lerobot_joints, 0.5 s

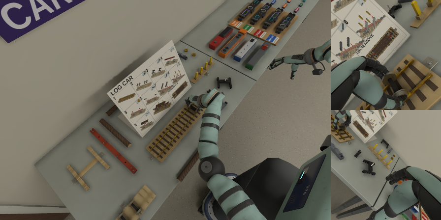R joints -45 81 67 128 110 -81 45, 337 -449 1057, 0 0 -100, 100 0 0, 81, tips 13 -10 103, 18 89 104, 3 90 105. L joints 81 -1 -53 53 54 -94 92, 585 -128 896, -2 0 -100, -100 2 2, 48, tips 14 -8 105, 20 -69 105, 6 -69 105. Torso joints 234. Base. Camera 361 311 1711, 35 -35 -87, -76 -65 -4
{"right_j1.pos": -44.9, "right_j2.pos": 80.9, "right_j3.pos": 66.7, "right_j4.pos": 128.3, "right_j5.pos": 110.5, "right_j6.pos": -80.9, "right_j7.pos": 45.4, "right_grip.pos": 100, "right_thumb_x.pos": 12.6, "right_thumb_y.pos": -10.3, "right_thumb_z.pos": 103.3, "right_index_x.pos": 17.8, "right_index_y.pos": 89.0, "right_index_z.pos": 104.3, "right_middle_x.pos": 3.4, "right_middle_y.pos": 89.6, "right_middle_z.pos": 105.3, "left_j1.pos": 80.6, "left_j2.pos": -1.3, "left_j3.pos": -53.2, "left_j4.pos": 53.4, "left_j5.pos": 54.3, "left_j6.pos": -94.3, "left_j7.pos": 91.6, "left_grip.pos": 60, "left_thumb_x.pos": 13.9, "left_thumb_y.pos": -8.2, "left_thumb_z.pos": 104.9, "left_index_x.pos": 20.1, "left_index_y.pos": -69.1, "left_index_z.pos": 105.2, "left_middle_x.pos": 5.8, "left_middle_y.pos": -69.0, "left_middle_z.pos": 105.1, "t1.pos": 234.3, "forward.pos": 0.0, "left.pos": 0.0, "turn_left.pos": 0.0}

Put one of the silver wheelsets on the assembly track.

{"right_j1.pos": -44.9, "right_j2.pos": 80.9, "right_j3.pos": 66.7, "right_j4.pos": 128.3, "right_j5.pos": 110.5, "right_j6.pos": -80.9, "right_j7.pos": 45.4, "right_grip.pos": 100, "right_thumb_x.pos": 12.6, "right_thumb_y.pos": -10.3, "right_thumb_z.pos": 103.3, "right_index_x.pos": 17.8, "right_index_y.pos": 89.0, "right_index_z.pos": 104.3, "right_middle_x.pos": 3.4, "right_middle_y.pos": 89.6, "right_middle_z.pos": 105.3, "left_j1.pos": 80.7, "left_j2.pos": -1.5, "left_j3.pos": -53.2, "left_j4.pos": 53.1, "left_j5.pos": 54.3, "left_j6.pos": -94.2, "left_j7.pos": 91.5, "left_grip.pos": 77, "left_thumb_x.pos": 12.9, "left_thumb_y.pos": -1.7, "left_thumb_z.pos": 104.8, "left_index_x.pos": 20.1, "left_index_y.pos": -76.0, "left_index_z.pos": 105.3, "left_middle_x.pos": 6.0, "left_middle_y.pos": -75.8, "left_middle_z.pos": 105.2, "t1.pos": 234.2, "forward.pos": 0.0, "left.pos": 0.0, "turn_left.pos": 0.0}
